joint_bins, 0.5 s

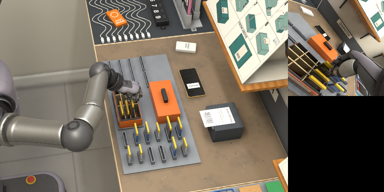R joints 108 34 76 112 60 75 -93, 521 -9 130, 8 0 -100, 100 -4 8, 2, tips 12 31 105, 20 45 106, 5 46 106, -8 34 48. Torso joints 696. Base. Camera 309 -1100 1433, 15 64 -76, 98 -20 3

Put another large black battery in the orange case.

121 127 120 129 116 122 137 1 128 128 128 128 128 128 128 128 128 128 128 128 128 128 128 128
